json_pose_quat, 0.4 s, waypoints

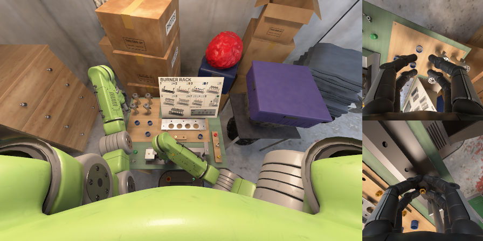R 253 78 56, 0 0 -100, -82 57 0, 0, tips 18 -7 145, 18 9 146, -18 13 145, -18 -14 145. L 510 341 189, 0 0 -100, 94 34 0, 22, tips 18 19 146, 18 -19 146, -18 -19 146, -18 19 146. Base. Head 0 62. Camera 97 1 809, 47 0 -88, 0 -100 0
{"right": {"position": [0.253, 0.078, 0.056], "rotation": [0.002, 0.464, -0.886, -0.001], "gripper": 0.000, "thumb": [0.018, -0.007, 0.145], "index": [0.018, 0.009, 0.146], "middle": [-0.018, 0.013, 0.145], "ring": [-0.018, -0.014, 0.145]}, "left": {"position": [0.510, 0.341, 0.189], "rotation": [0.002, 0.577, 0.817, 0.001], "gripper": 0.022, "thumb": [0.018, 0.019, 0.146], "index": [0.018, -0.019, 0.146], "middle": [-0.018, -0.019, 0.146], "ring": [-0.018, 0.019, 0.146]}, "base": [0.000, 0.000, 0.000], "head": [-0.002, 1.083]}

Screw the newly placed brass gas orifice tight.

{"right": {"position": [0.268, 0.075, 0.055], "rotation": [0.001, 0.794, -0.608, 0.001], "gripper": 0.018, "thumb": [0.018, -0.017, 0.146], "index": [0.018, 0.016, 0.146], "middle": [-0.018, 0.020, 0.146], "ring": [-0.018, -0.020, 0.146]}}
